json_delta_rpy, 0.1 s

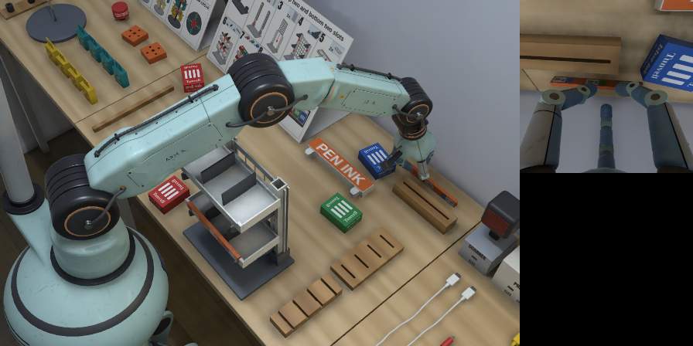R 678 -246 911, 26 -10 -96, 49 87 4, 30, tips 0 -23 147, 20 11 147, -20 11 147. Base. Camera -186 -728 2062, 39 48 -79, 77 -64 -1

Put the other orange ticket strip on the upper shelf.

{"arm": {"position": {"x": 2.3, "y": -2.2, "z": -6.1}, "rotation": {"roll": -0.3, "pitch": -0.3, "yaw": 0.0}}}
